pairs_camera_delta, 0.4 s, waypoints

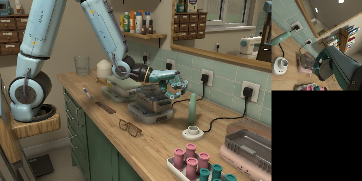R 168 21 813, 57 82 -8, 82 -57 -3, 0, tips 18 35 106, 19 54 108, 6 45 63, -10 42 56, -22 42 51. Camera 483, 0 -94 -34

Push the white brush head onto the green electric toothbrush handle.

position x=+34 y=-39 z=+49 rotation rx=-19.7 ry=-16.8 rz=-10.1 thumb thumb_x=+1 thumb_y=+6 thumb_z=-3 index index_x=+1 index_y=-6 index_z=-3 middle middle_x=+0 middle_y=-1 middle_z=+1 ring ring_x=+0 ring_y=+0 ring_z=+0 little little_x=+1 little_y=-1 little_z=+1
